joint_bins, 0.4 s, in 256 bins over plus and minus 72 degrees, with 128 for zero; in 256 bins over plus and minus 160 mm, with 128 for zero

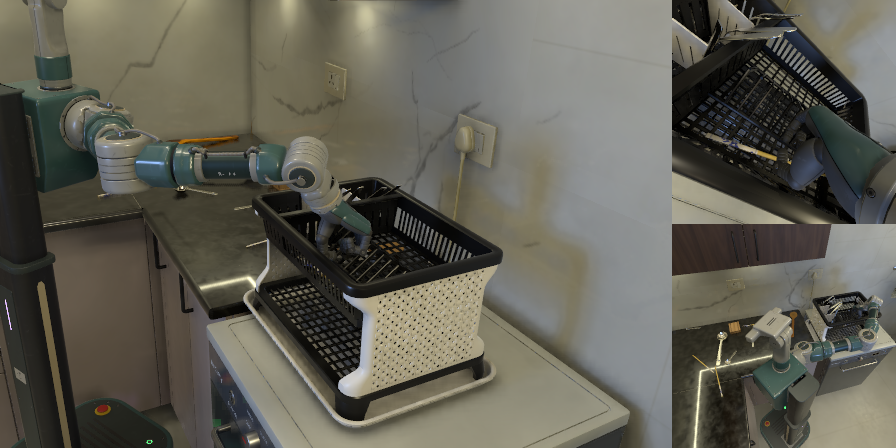R joints 79 125 -78 61 113 -72 -39, 95 -776 220, -10 5 -99, 90 -43 -11, 4, tips 18 34 106, 18 60 108, 6 44 74, -10 40 66, -21 39 60. Torso joints 716. Base. Camera -766 -1356 761, 75 52 -41, 58 -81 4

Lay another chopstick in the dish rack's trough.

115 122 151 118 126 115 128 21 128 126 128 127 131 128 128 128 128 128 128 128 128 128 128 128 128 128 128
